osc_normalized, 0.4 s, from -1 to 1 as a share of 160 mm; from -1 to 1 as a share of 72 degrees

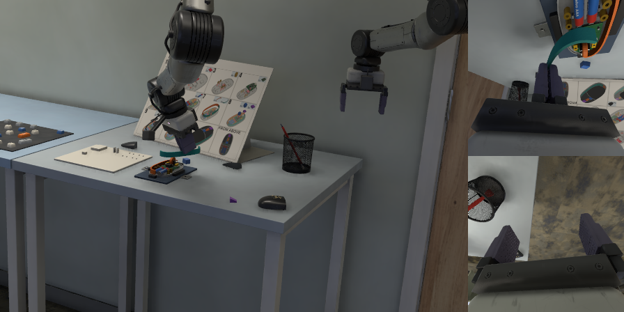R 54 -265 197, 0 0 -100, -43 -90 0, 94. L 139 199 83, 10 -40 -91, 97 24 0, 2. Base. Camera -1479 734 542, 89 -37 -27, -36 -93 6

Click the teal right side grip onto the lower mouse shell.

[0.000, 0.000, 0.000, 0.000, 0.000, 0.000, -1.00, 0.095, 0.118, -0.069, 0.000, 0.004, 0.351, 1.00, 0.000, 0.000, 0.000]
